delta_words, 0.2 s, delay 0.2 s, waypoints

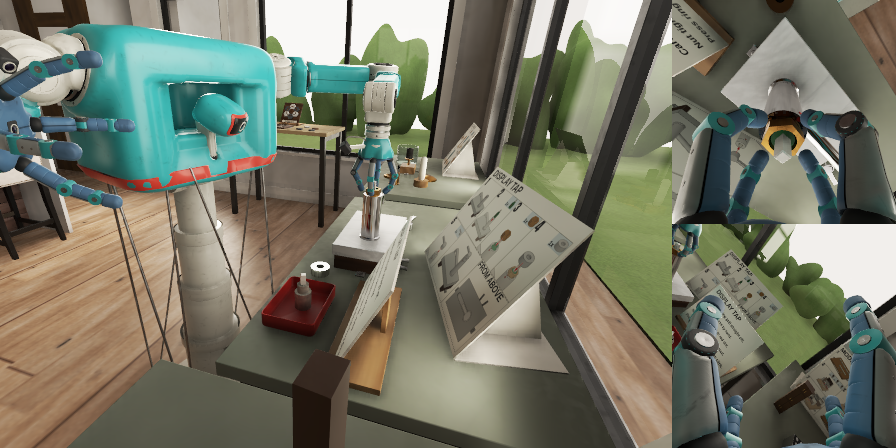R -244 58 359, 97 7 22, 22 4 -98, 126, tips 0 -73 123, 72 0 123, 0 72 123, -72 0 123. L 104 233 818, 1 100 0, -96 1 27, 46, tips 0 29 123, 29 0 123, 0 -30 123, -29 0 123. Base. Camera 439, 2 38 93, 100 -4 0

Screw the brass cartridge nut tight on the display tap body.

R near 1 L near 1 ccw 51 open 1t500500500i500500500m500500500r500500500 B500500500
